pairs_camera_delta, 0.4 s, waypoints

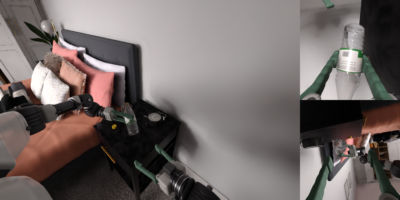R -7 244 532, -62 -16 77, -76 38 -53, 100. L -115 122 749, 97 25 -3, -12 56 82, 57. Camera 626, 0 -82 -58

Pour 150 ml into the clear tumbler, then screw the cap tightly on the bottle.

R: position x=+0 y=+0 z=+0 | L: position x=+0 y=+0 z=+0 rotation rx=-0.1 ry=+0.0 rz=+0.0 grip=-1
